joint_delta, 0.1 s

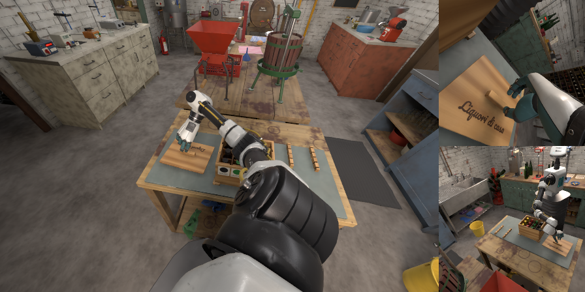R joints 27 49 74 87 -103 -114, 450 -451 84, 33 10 -94, -26 96 1, 27, tips 15 26 125, 23 67 125, 6 68 126, -10 40 66, -21 39 59. Torso joints 356. Base. Head -58 46. Camera 49 -75 657, 34 -59 -73, -85 -53 3

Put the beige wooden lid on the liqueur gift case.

R496488483483509479500t500499500i500500500m500500499r500500500l500501499 B500500500
